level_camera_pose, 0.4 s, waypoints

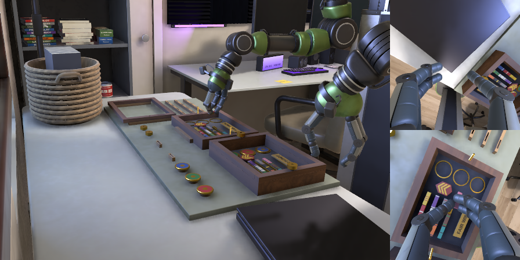R 64 361 1242, -16 94 30, 61 -15 78, 0, tips 0 -9 145, 12 6 146, -12 11 147. L 290 308 741, 0 100 0, -81 0 59, 47, tips 0 32 145, 12 -32 147, -12 -32 147. Base. Camera 1196, 1 33 94, 100 -2 0
R516590561484594530561485578000t500500500i500500500m500500500 L573577435500600500419500559047t500500500i500500500m500500500 B500500500

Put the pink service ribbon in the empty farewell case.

R519597555485596526561488578000t500502500i500501500m500495498 L572577435500600500419500559048t500499500i500500501m500500501 B500499500
